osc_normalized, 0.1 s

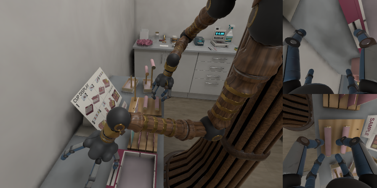R 340 -217 108, 23 1 -97, 72 -67 16, 62, tips 0 -40 179, 41 0 179, 0 41 179, -41 0 179. L 604 338 118, 46 8 -88, -86 -22 -47, 195, tips 0 110 179, 110 0 179, 0 -110 179, -110 0 179. Base. Camera 352 667 719, 11 -82 -56, -99 -14 2

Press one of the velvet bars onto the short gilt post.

[0.003, -0.006, -0.046, 0.001, 0.000, 0.007, 0.37, 0.000, 0.000, 0.000, 0.000, 0.000, 0.000, 0.000, 0.000, 0.000, 0.000, 0.000, 0.000, 0.000, 0.000, 0.000, 0.000, 0.000, 0.000, -1.00, 0.000, 0.000, 0.000, 0.000, 0.000, 0.000, 0.000, 0.000, 0.000, 0.000, 0.000, 0.000, 0.000, 0.000, 0.000]
